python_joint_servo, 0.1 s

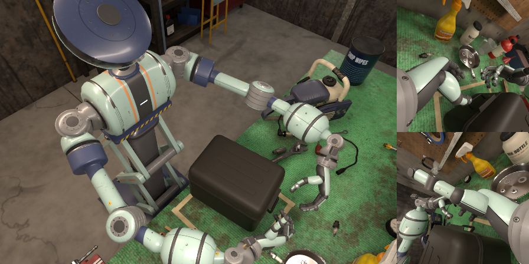R joints 71 16 -62 50 -51 55 -153, 677 45 164, -45 89 -12, 87 40 -30, 43, tips 123 19 41, 21 60 126, 4 94 125, -13 60 121. L joints 79 25 -62 36 114 -77 26, 703 149 134, -43 -80 -42, -85 21 48, 52, tips 15 -14 124, 21 -80 125, 4 -80 125, -12 -81 122. Torso joints 394. Camera 716 -354 987, -42 45 -79, 73 68 0
right.servo_j([1.240, 0.284, -1.083, 0.878, -0.896, 0.961, -2.673])
right.gripper.move(0.043)
right.move_thumb(0.123, 0.019, 0.041)
right.move_index(0.021, 0.060, 0.126)
right.move_middle(0.004, 0.094, 0.125)
right.move_ring(-0.013, 0.060, 0.121)
left.servo_j([1.375, 0.435, -1.089, 0.636, 1.988, -1.342, 0.452])
left.gripper.move(0.052)
left.move_thumb(0.015, -0.014, 0.124)
left.move_index(0.021, -0.080, 0.125)
left.move_middle(0.004, -0.080, 0.125)
left.move_ring(-0.012, -0.081, 0.122)
torso.move(0.394)

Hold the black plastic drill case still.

right.servo_j([1.236, 0.283, -1.087, 0.888, -0.902, 0.949, -2.668])
right.move_thumb(0.123, 0.018, 0.042)
right.move_index(0.021, 0.061, 0.126)
left.servo_j([1.370, 0.431, -1.087, 0.631, 1.985, -1.337, 0.446])
left.move_thumb(0.015, -0.013, 0.124)
